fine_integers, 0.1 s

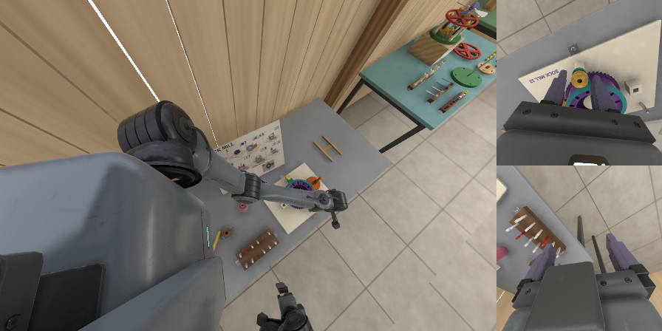R 254 -197 220, 0 0 -100, 0 -100 0, 94. L 528 107 95, 0 0 -100, -99 13 0, 45. Base. Head 80 68. Camera 170 56 955, 6 37 -93, 98 -17 0
25373,-19661,22007,31414,0,3,9400,52771,10658,9516,20644,-23642,-47,4456,0,0,0,13967,11883

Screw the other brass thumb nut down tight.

25374,-19669,22007,31416,0,-1,9400,52791,10640,9201,20640,-23658,-19,4456,-24,-3,-3,13955,11883
